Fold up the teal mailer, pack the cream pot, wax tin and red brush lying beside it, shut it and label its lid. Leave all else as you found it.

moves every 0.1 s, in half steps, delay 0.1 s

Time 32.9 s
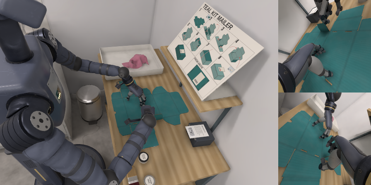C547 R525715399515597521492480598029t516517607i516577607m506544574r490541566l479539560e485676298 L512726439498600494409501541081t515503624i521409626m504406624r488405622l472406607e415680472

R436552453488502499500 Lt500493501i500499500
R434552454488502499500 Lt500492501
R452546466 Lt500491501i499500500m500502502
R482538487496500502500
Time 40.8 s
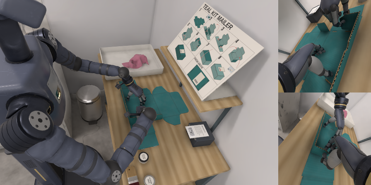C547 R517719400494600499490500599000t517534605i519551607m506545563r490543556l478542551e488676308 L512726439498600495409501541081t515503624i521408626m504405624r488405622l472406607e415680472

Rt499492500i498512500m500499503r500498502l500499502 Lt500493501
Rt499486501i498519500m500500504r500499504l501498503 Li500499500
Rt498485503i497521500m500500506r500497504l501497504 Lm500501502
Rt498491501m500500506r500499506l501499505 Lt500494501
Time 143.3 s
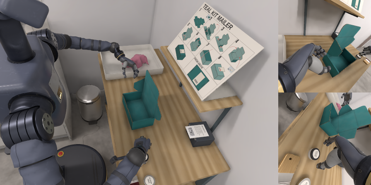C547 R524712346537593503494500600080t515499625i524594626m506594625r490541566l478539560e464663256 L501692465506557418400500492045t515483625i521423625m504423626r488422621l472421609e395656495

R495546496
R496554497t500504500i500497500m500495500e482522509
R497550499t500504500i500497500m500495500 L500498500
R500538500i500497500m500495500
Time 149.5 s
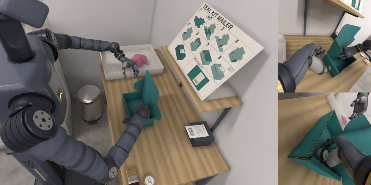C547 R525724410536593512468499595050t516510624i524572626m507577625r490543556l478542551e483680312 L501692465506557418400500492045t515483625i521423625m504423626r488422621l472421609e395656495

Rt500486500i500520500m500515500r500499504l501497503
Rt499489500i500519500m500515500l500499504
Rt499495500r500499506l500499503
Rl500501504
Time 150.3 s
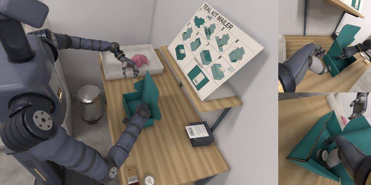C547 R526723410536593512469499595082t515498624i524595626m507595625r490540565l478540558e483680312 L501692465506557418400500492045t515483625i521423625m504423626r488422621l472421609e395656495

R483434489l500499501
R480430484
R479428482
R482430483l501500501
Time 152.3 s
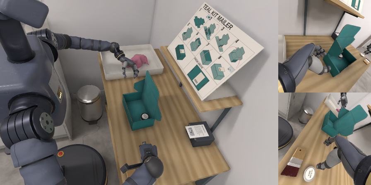C547 R526707330507600503489498599082t515498624i523595626m507595625r490541566l479540559e468657254 L501692465506557418400500492045t515483625i521423625m504423626r488422621l472421609e395656495

R530538434498508513500
R515518469498504505500
hold
hold
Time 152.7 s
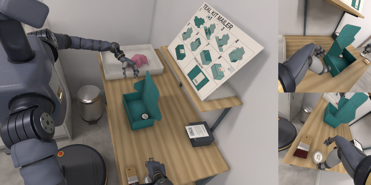C547 R531713319500600501494499600082t515498624i523595626m507595625r490541566l479540559e469657255 L501692465506557418400500492045t515483625i521423625m504423626r488422621l472421609e395656495

hold
hold
R500524491t500505500i500497500m499495500
R500548484
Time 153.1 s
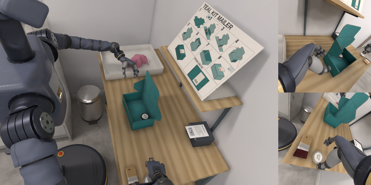C547 R531714319500600501494499600081t515499624i523595626m507595625r490541566l479540559e468657255 L501692465506557418400500492045t515483625i521423625m504423626r488422621l472421609e395656495

R499556489t500504500i500497500m500495500
R501548497t500504500i500496500m500495500
R500536500t500504500m500495500
R500522500t500504500i500497500m500495500
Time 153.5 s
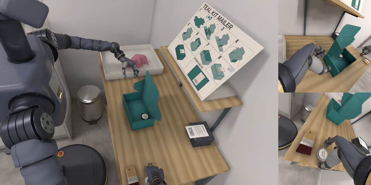C547 R531724317500600501494499600071t515504625i523591626m506589625r490541566l479540559e468661257 L501692465506557418400500492045t515483625i521423625m504423626r488422621l472421609e395656495

R500510500t500504500i500497500m500495500
Rt500504500i500496500m500495500
Rt500504500m500495500
R500502500t500504500i500496500m500495500
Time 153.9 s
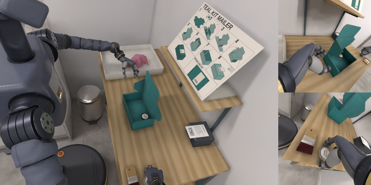C547 R531727317500600501494499600060t515509625i523586626m506582625r490541566l479540559e468662258 L501692465506557418400500492045t515483625i521423625m504423626r488422621l472421609e395656495

Rt500504500i500496500m500495500
Rt500504500i500496500m500495500
Rt500499500i500496500m500499500
Rt500499500i500495500
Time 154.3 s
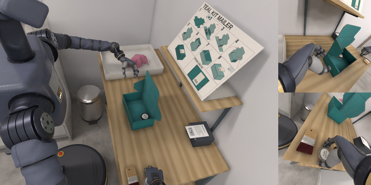C547 R531727317500600501494499600054t515510625i523581626m506578626r490541566l479540559e468662258 L501692465506557418400500492045t515483625i521423625m504423626r488422621l472421609e395656495

Ri500495500
Ri500495500
Ri500494500
Ri500494500
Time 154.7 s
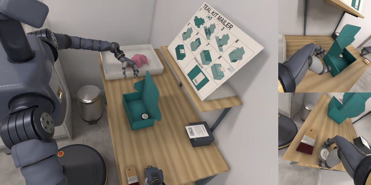C547 R531727317500600501494499600052t515509624i523575626m506578626r490541566l479540559e468662258 L501692465506557418400500492045t515483625i521423625m504423626r488422621l472421609e395656495

Ri500497500
Rt500507500i500497499m500497499r500500499
Rt501513499i500495498m500495498r500500497l500500498
Rt501517498i499493498m500493498
Rm500494499r500500497l501500497
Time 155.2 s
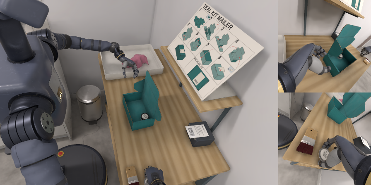C547 R531727317500600501494499600049t515510624i524573625m506576625r490541565l479540558e468662258 L501692465506557418400500492045t515483625i521423625m504423626r488422621l472421609e395656495

R500500500t501516498i499492499m500493499r500500497
R501498502r500500497l501501498
Rr500500497l500500498
R500496500
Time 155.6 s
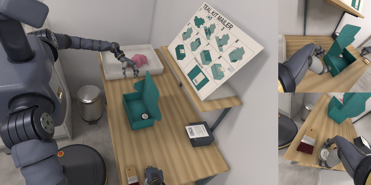C547 R531727317500600501494499600048t515511624i523573625m506577625r490540562l479540556e468662258 L501692465506557418400500492045t515483625i521423625m504423626r488422621l472421609e395656495

R500486500r500501497l500500498
R497472504
R493448524r500501497l500501498
R484426547
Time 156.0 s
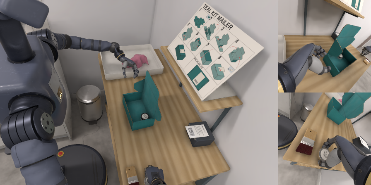C547 R530722318500600501494499600048t515511624i524573625m506577625r490541558l479540553e468660256 L501692465506557418400500492045t515483625i521423625m504423626r488422621l472421609e395656495

R475422563500496500500
R468430572500494500500r499501499l500501499
R468440581500494500500
R469450587501492502500
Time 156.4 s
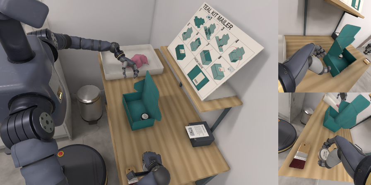C547 R525707332500600500491500600048t515511624i524573625m506576625r490542556l478542552e471658257 L501692465506557418400500492045t515483625i521423625m504423626r488422621l472421609e395656495

R479468595501492502500
R486484601500492500500
R491492605500490500500
R491492607500490500500
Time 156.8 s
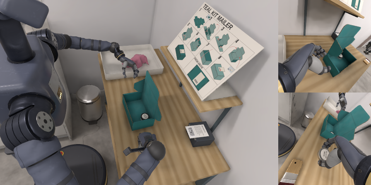C547 R520701352500600500485500599048t515511624i524573625m506576625r490542556l478542551e480665270 L501692465506557418400500492045t515483625i521423625m504423626r488422621l472421609e395656495

R491492605500490500500
R491494605502492499500
R491496605502492499500
R491496605502492499500
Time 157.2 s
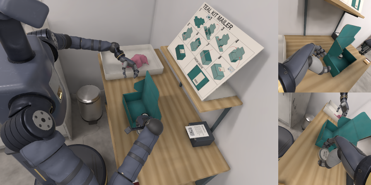C547 R519699372500600500479500598048t515511624i524573625m506577625r489542556l478542551e487669284 L501692465506557418400500492045t515483625i521423625m504423626r488422621l472421609e395656495

R488500604500490500500
R487506602500490500500
R487508602502492499500
R486508596502492499500
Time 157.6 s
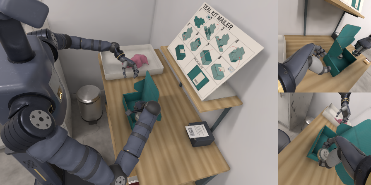C547 R516700398499600500471500596048t515511624i524573625m506577625r489542556l478542551e493670309 L501692465506557418400500492045t515483625i521423625m504423626r488422621l472421609e395656495

R492504561
hold
hold
R500498496
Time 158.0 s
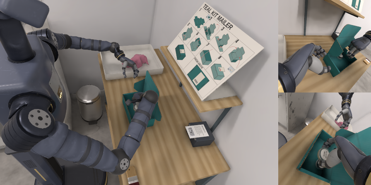C547 R514701409500600500468500595048t515511624i524573625m506577625r489542556l478542551e494670316 L501692465506557418400500492045t515483625i521423625m504423626r488422621l472421609e395656495

hold
hold
R499526498
R496552497
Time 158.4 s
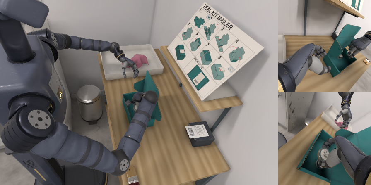C547 R514701409500600501468499595048t515511624i524573625m506577625r489542556l478542551e493671316 L501692465506557418400500492045t515483625i521423625m504423626r488422621l472421609e395656495

R496566500
R494566506
R494568506
R495566503
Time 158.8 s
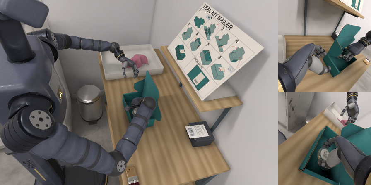C547 R513715409499600501468499595048t515511624i524573625m506577625r489542556l478542551e489675317 L501692465506557418400500492045t515483625i521423625m504423626r488422621l472421609e395656495

R496550502
R497530499
R500516500
R500510500
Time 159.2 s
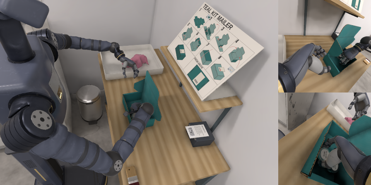C547 R512724409500600501468499595048t515511624i524573625m506577625r489542556l478542551e487677317 L501692465506557418400500492045t515483625i521423625m504423626r488422621l472421609e395656495

R500504500
hold
R499500498
hold
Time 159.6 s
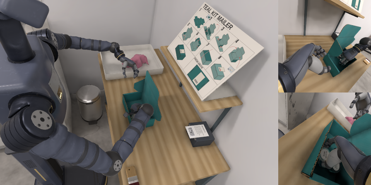C547 R512726409500600501468499595048t515511624i524573625m506577625r489542556l478542551e487677317 L501692465506557418400500492045t515483625i521423625m504423626r488422621l472421609e395656495

Rt501512499i499494499m500494499r500501500
R500500500t500504500i500498500m500498500
Rt500499500i500501500m500501500r500499500
Rt500498500i500502500m500502500r500499500
Rt500497500i500504500m500504500
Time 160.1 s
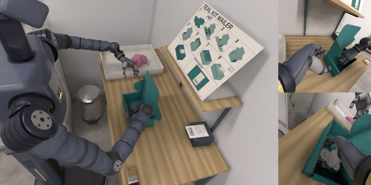C547 R512726409500600501468499595052t515509624i524574626m506578625r490542556l478542551e487677317 L501692465506557418400500492045t515483625i521423625m504423626r488422621l472421609e395656495

Rt500496500i500504500m500504500
Rt500490500i500518500m500512500r500500503l501498502
Rt500492500i500518500m500512500r500499504l500499503
Rt500496500i500514499m500510500r500499507l501498506
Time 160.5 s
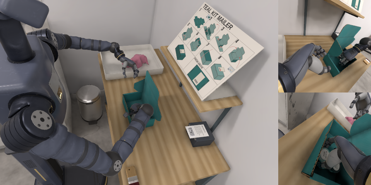C547 R512726409500600501468499595069t515502624i524586626m506586625r490541558l478541552e487677317 L501692465506557418400500492045t515483625i521423625m504423626r488422621l472421609e395656495

Ri500504499m500504500
R500498500t500501500i500499500r500500504l500500503
R500492500r500500502l500500502
R500478500r500500502
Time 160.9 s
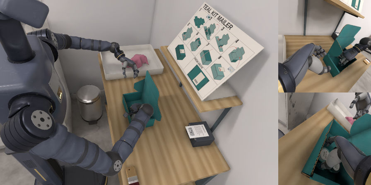C547 R512725409500600501468499595077t515501624i524593625m506593625r490541564l478540558e487677317 L501692465506557418400500492045t515483625i521423625m504423626r488422621l472421609e395656495

R503444496
R506412494l501500501
R510396490
R510400481
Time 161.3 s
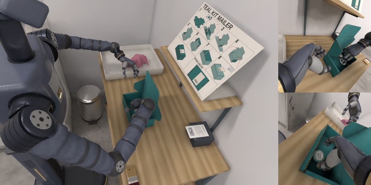C547 R514709408500600501468499595077t515501624i524593625m506593625r490541566l479539559e491673315 L501692465506557418400500492045t515483625i521423625m504423626r488422621l472421609e395656495

R502434449498502501500
R492472413498506501500
R488492393500510500500
R488494393500512500500
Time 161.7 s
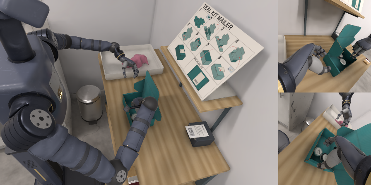C547 R513699392501600501472500596077t515501624i524593625m506593625r490541566l479539560e491671300 L501692465506557418400500492045t515483625i521423625m504423626r488422621l472421609e395656495

R485496404499520498500
R484500415497530499500
R483502430497536499500
R484504441496536497500
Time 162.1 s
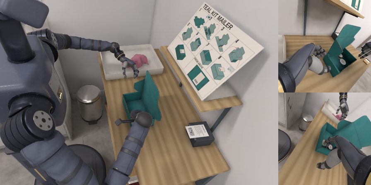C547 R510699374502600500493501600077t515501624i524593625m506593625r490541566l479539560e482671281 L501692465506557418400500492045t515483625i521423625m504423626r488422621l472421609e396656495

R484504445498536496500
R485504447498538496500
R485504447498538496500
R485504447496536497500
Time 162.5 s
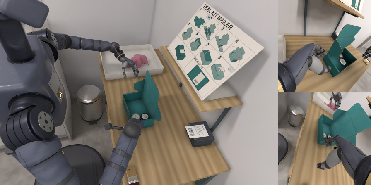C547 R507700362504600497521502598077t515501624i524593625m506593625r490541566l479539560e472669268 L501692465506557418400500492045t515483625i521423625m504423626r488422621l472421609e395656495

R484504445497536499500
R484504445499536498500
R485504447498536496500
R486506449496538497500
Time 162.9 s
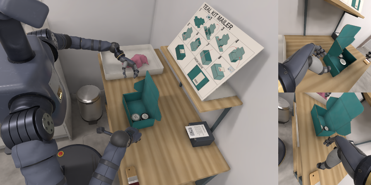C547 R504701350505600495546502589077t515501624i524593625m506593625r490541566l479539560e462665257 L501692465506557418400500492045t515483625i521423625m504423626r488422621l472421609e396656495

R490508448496538497500
R496510450498536496500
R503516451498536496500e456494481
R508520452496536497500
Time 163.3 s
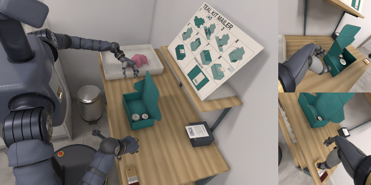C547 R503702340505600493567502575077t515501624i524593625m506593625r490541566l479539560e455662252 L501692465506557418400500492045t515483625i521423625m504423626r488422621l472421609e396656495

R514524454496538497500
R519526456498538496500
R519528456498536496500
R521526455496536497500
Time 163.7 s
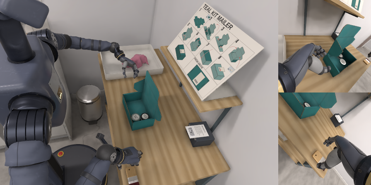C547 R507708329505599490586501550077t515501624i524593625m506593625r490541566l479539560e445663250 L501692465506557418400500492045t515483625i521423625m504423626r488422621l472421609e395656495

R521526455496538497500
R519524460498534496500
R512516475498522496500
R504506491
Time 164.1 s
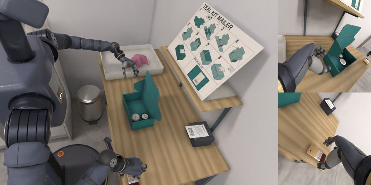C547 R511713321504599488596500529077t515501624i524593625m506593625r490541566l479539560e440667252 L501692465506557418400500492045t515483625i521423625m504423626r488422621l472421609e395656495

hold
hold
R499524503500504500500t500505500i500496500m500496500
R500546504500508500500i500495500m500495500
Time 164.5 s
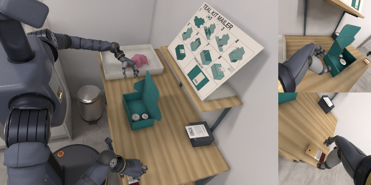C547 R511715321504599487596500527075t515502624i524592625m506592625r490541566l479539560e439668253 L501692465506557418400500492045t515483625i521423625m504423626r488422621l472421609e395656495

R498552505500508500500t500505500i500495500m500495500
R499544503t500505500i500495500m500495500
R500534500t500505500i500495500m500495500
R500522500t500505500i500495500m500495500
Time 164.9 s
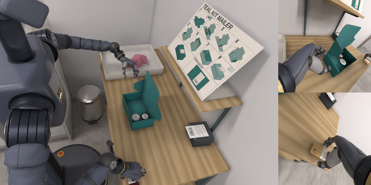C547 R510725321503599487597500524061t515509624i524585625m506585625r490541566l479539560e436673257 L501692465506557418400500492045t515483625i521423625m504423626r488422621l472421609e395656495

R500510500t500505500i500495500m500495500
Rt500504500i500495500m500495500
Rt500504500i500495500m500495500
R500500500t500504500i500495500m500495500
